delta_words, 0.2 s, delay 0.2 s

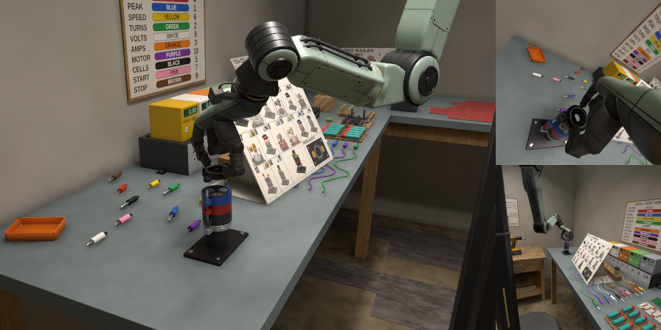R -54 286 761, 0 100 1, -62 -1 78, 31, tips 21 22 131, 22 90 132, 8 54 78, -13 50 69. Base. Camera 443, 0 34 94, 100 -1 0

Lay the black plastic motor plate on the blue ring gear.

R left 2 down 3 near 6 cw 1 close 15t500504499i501496499m500500500r500500501 B500500500
